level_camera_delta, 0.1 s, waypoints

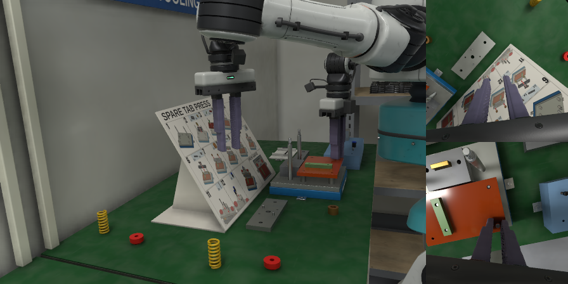R 345 291 1054, 0 100 0, 71 0 70, 15. L 25 192 829, 0 100 0, -89 0 -45, 26. Base. Camera 370, -1 22 98, 100 6 0

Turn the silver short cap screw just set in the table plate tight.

R500501500500422500500 L500500500500499500500 B500500500
